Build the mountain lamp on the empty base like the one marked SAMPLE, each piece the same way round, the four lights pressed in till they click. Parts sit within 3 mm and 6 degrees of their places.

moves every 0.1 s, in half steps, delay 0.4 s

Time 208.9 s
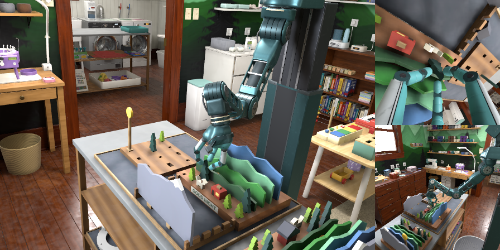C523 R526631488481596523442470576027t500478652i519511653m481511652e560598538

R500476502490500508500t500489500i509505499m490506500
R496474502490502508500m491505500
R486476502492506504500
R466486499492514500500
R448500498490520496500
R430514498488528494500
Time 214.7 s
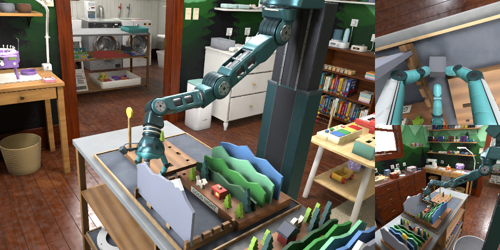C523 R477652489500600500514500599040t500474652i523513651m472516652e533581544

R506470492500464502500
R512472492502454504500
R516474491502446506500
R518478491500442506500
R522484491500442504500
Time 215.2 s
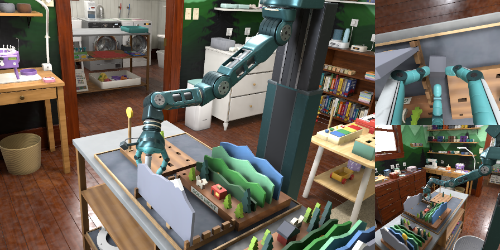C523 R478646488500600500503500600040t500474652i523513651m472516652e532580543

R522488491500440504500
R524492493500440506500
R524492493500440508500
R524494491502440508500
R524494491502442506500
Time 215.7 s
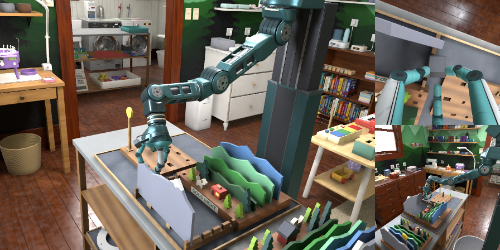C523 R482640485494600498450499587040t500474652i523513651m472516652e530573539

R524496491502442506500
R524496491502440508500
R526498489502440508500
R524498489502440508500
R524498489504440508500
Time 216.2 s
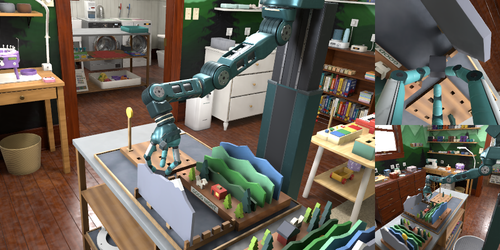C523 R488638483490599494414494551040t500474652i523513651m472516652e530569536

R524498489504442510500
R524498489504442510500
R522500489504440508500
R521496485504440508500
R523496485504440508500
